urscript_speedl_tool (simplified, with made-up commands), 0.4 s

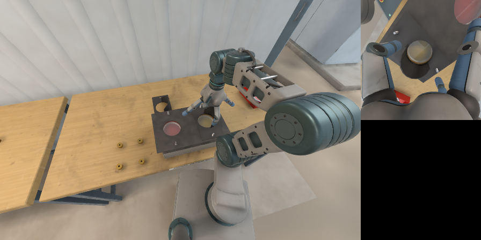R 140 500 401, -1 100 1, -24 -1 97, 125, tips 0 -72 157, 124 0 138, 0 72 157, -124 0 138. Base. Head 7 55. Camera 685, 0 82 57, 100 0 0

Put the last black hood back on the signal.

speedl(in_tool([0.124, 0.146, -0.018, 0.00, 0.00, 0.00]), a=5)
rq_move(57)
set_thumb([0.000, 0.000, 0.000])
set_index([0.000, 0.000, 0.000])
set_middle([0.000, 0.000, 0.000])
set_ring([0.000, 0.000, 0.000])
set_base([0.000, 0.000, 0.000])
set_head([0.00, 0.00])
